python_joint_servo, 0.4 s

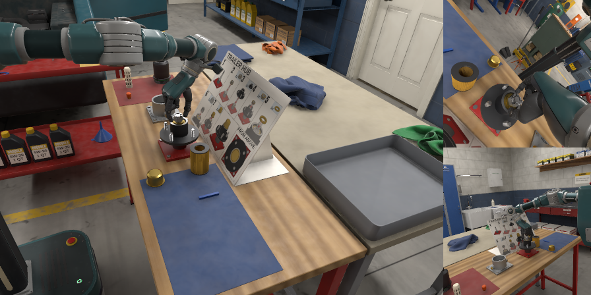R joints 91 23 -110 56 -64 108 21, 558 -171 127, 0 2 -100, -98 -18 0, 24, tips 14 20 124, 15 74 125, 7 44 68, -10 40 60, -22 40 54. Torso joints 713. Base. Camera 236 -1024 633, 41 71 -57, 88 -47 4
arm.servo_j([1.588, 0.404, -1.928, 0.982, -1.119, 1.890, 0.364])
arm.gripper.move(0.024)
arm.move_thumb(0.014, 0.020, 0.124)
arm.move_index(0.015, 0.074, 0.125)
arm.move_middle(0.007, 0.044, 0.068)
arm.move_ring(-0.010, 0.040, 0.060)
arm.move_little(-0.022, 0.040, 0.054)
torso.move(0.713)
base.move(0.000, 0.000, 0.000)

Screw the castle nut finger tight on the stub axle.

arm.servo_j([1.704, 0.396, -2.075, 1.324, -1.466, 1.802, -0.224])
arm.move_middle(0.007, 0.043, 0.073)
arm.move_ring(-0.010, 0.040, 0.065)
arm.move_little(-0.022, 0.040, 0.058)
